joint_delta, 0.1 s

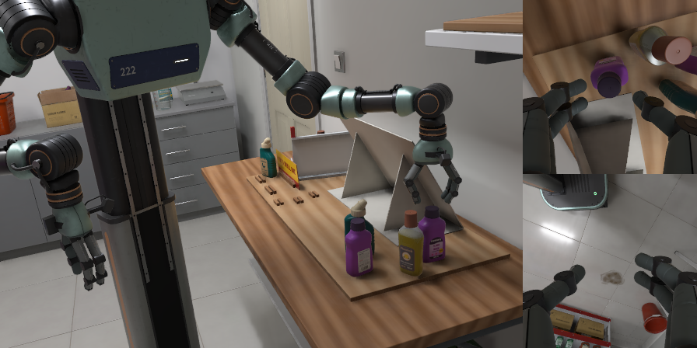R joints -36 38 139 29 -95 27, 234 -300 215, 0 0 -100, 100 0 0, 57, tips 0 -37 145, 12 36 146, -12 36 146. L joints 29 23 64 20 -94 36, 550 429 182, 0 0 -100, -69 -72 0, 52, tips 0 35 145, 12 -34 147, -12 -34 147. Torso joints 918. Base. Camera 1080 -580 667, -70 63 -34, 69 72 -10

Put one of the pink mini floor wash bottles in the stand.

R500500500500500500501t500500500i500501500m500501500 L502492464492533492501t500500501i500501499m500500500 B500500500
